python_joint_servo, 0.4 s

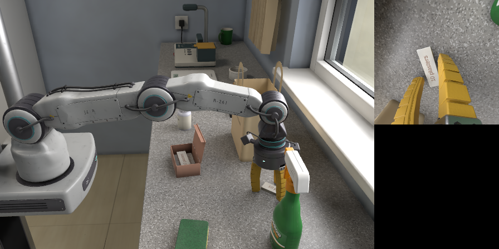R joints 8 72 28 73 32, 677 -87 11, 10 -2 -99, -64 -77 -5, 56. Torso joints 502. Camera 430 -754 589, 3 87 -49, 100 -4 -1
arm.servo_j([0.141, 1.261, 0.493, 1.283, 0.558])
arm.gripper.move(0.056)
torso.move(0.502)

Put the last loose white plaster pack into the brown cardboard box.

arm.servo_j([0.142, 1.251, 0.516, 1.359, 0.557])
arm.gripper.move(0.028)
